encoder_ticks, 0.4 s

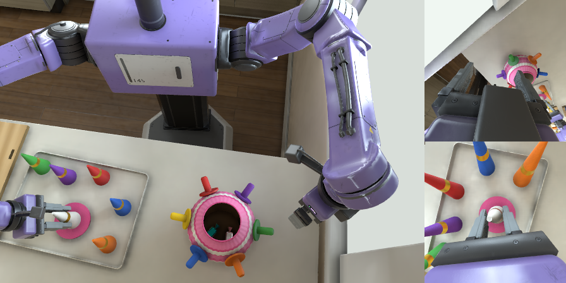R joints 112 54 68 88 103 95 -106, 526 -218 66, -13 48 -87, 97 26 0, 34. L joints 161 29 16 69 8 -120 84, 509 378 293, 0 0 -100, 64 -77 0, 94. Torso joints 666. Base. Camera 642 190 927, -38 -3 -93, -5 100 -1
3319,2664,2821,3050,3222,3125,839,34,3883,2381,2232,2837,2143,683,3002,94,666,0,0,2048

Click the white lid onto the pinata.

3372,2655,2831,3034,3218,3191,841,24,3884,2382,2232,2838,2142,684,3001,94,666,0,0,2048
